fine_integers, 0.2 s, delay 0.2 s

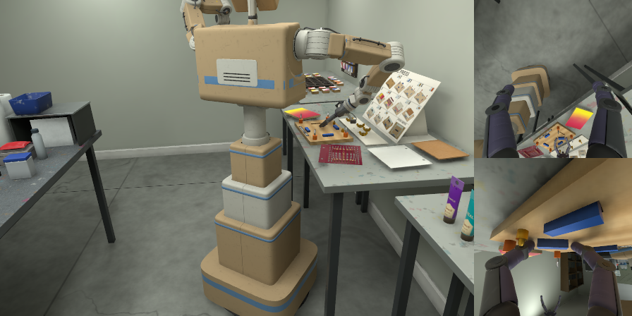R 360 -192 855, 5 74 -67, -100 6 0, 60, tips 0 -39 146, 0 38 146. L 392 428 1131, 0 0 -100, 99 -12 0, 126, tips 0 75 146, 0 -74 147. Base. Camera -1248 -781 1412, 75 53 -40, 56 -83 -6
35988,-19218,85490,-16612,17725,7417,5979,0,-3856,14588,0,3784,14641,39169,42754,113056,-23465,-20861,18,12610,0,7456,14602,0,-7401,14657,0,0,0

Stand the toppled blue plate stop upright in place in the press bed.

36006,-19127,85458,-16617,17718,7397,4977,0,-3356,14588,0,3282,14642,39171,42758,113057,-23471,-20868,8,12610,0,7456,14602,0,-7401,14657,2,-13,2
